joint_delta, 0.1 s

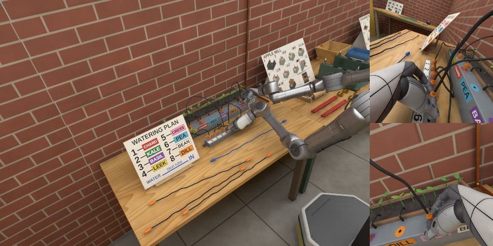R joints 61 6 -68 45 11 -28 126, 842 139 91, 27 72 -64, 93 -37 -3, 1, tips 18 38 122, 19 63 124, 7 49 68, -11 46 60. L joints 26 8 -14 75 -41 -85 146, 723 356 53, 75 20 -64, 32 -94 8, 2, tips 18 -37 122, 20 -62 123, 7 -49 68, -11 -47 60. Torso joints 762. Base. Camera -171 1158 1003, 70 -38 -60, -55 -83 -12

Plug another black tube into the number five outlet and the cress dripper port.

R498487501471495517500499t503522489i503480489m500500500r500501500 L501499499483500511510498t500484494i502516491m500500500r500500500 B500500500
